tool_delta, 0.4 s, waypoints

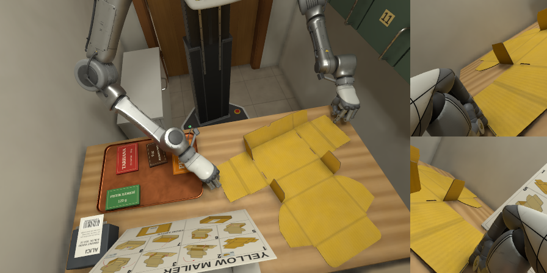R -7 735 254, 31 94 -17, 65 -34 -68, 0, tips 22 47 87, 19 47 133, 7 47 80, -11 43 72. L 510 733 506, -6 94 -34, -13 33 93, 0, tips 22 -47 87, 19 -49 133, 6 -47 81, -11 -43 71. Base. Camera 751, -6 85 52, 100 7 0

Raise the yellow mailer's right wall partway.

R514511480500501499500t500501500i499509503m500500500r500500500 L513489481501501500500t500500500i498488504r500500501 B500500500
